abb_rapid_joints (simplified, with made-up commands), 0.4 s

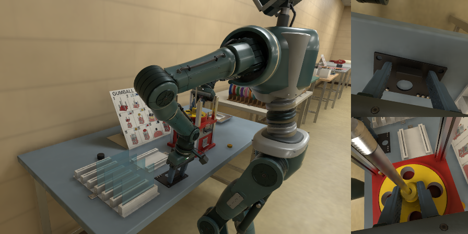R joints 64 43 -87 118 -100 45 -21, 364 -4 922, 1 67 -74, 100 -1 1, 25. L joints 57 71 -123 127 16 -51 87, 229 291 739, 21 -1 -98, 6 100 0, 58. Torso joints 435. Base. Camera -232 909 1255, 58 -74 -33, -77 -63 6
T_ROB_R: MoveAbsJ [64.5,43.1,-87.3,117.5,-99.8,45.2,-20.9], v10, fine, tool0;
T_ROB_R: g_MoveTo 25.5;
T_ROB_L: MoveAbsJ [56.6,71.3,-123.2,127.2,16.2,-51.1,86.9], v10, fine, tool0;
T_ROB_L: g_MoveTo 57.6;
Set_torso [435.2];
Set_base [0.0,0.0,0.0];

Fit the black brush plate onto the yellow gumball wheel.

T_ROB_R: MoveAbsJ [63.5,42.9,-87.8,116.6,-100.5,44.4,-21.6], v30, fine, tool0;
T_ROB_R: g_MoveTo 0.0;
T_ROB_L: MoveAbsJ [56.6,71.3,-123.2,127.1,16.3,-51.1,86.9], v10, fine, tool0;
